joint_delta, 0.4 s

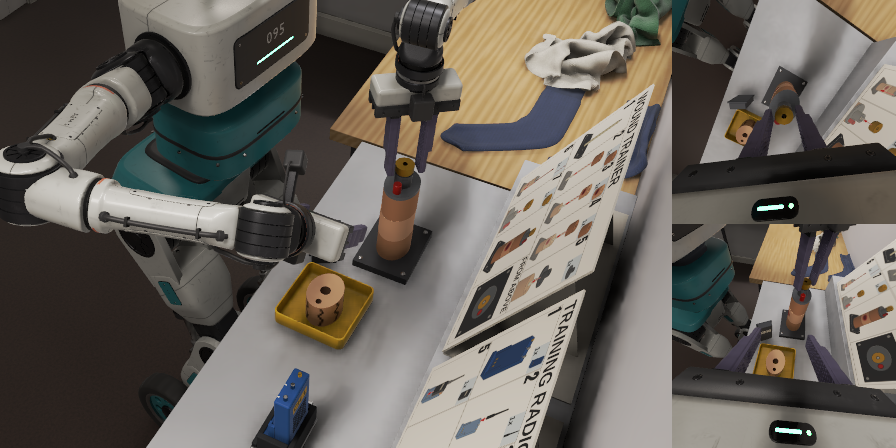R joints -54 113 58 92 153 -82 100, 421 -229 226, -13 76 -64, 99 16 0, 80. L joints 106 5 -81 79 -76 103 -147, 432 -32 205, 0 0 -100, 70 72 0, 40. Torso joints 329. Base. Camera 855 -932 1071, -36 60 -72, 83 56 5

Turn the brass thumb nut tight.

L518502476499521483789500 B500500500
